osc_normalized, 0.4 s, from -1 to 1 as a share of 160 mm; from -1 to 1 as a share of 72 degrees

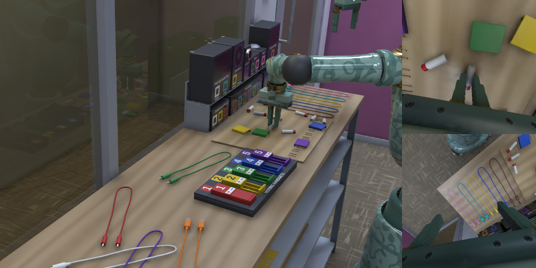R 480 -185 1109, 0 0 -100, 19 98 0, 110. L 509 240 825, -1 0 -100, 99 13 -1, 13. Base. Camera -379 1810 1555, 56 -73 -40, -78 -62 4

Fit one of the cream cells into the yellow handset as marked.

[0.000, 0.000, 0.000, 0.000, 0.000, 0.000, -1.00, -0.001, 0.013, 0.148, 0.000, 0.000, 0.000, 0.85, 0.000, 0.000, 0.000]
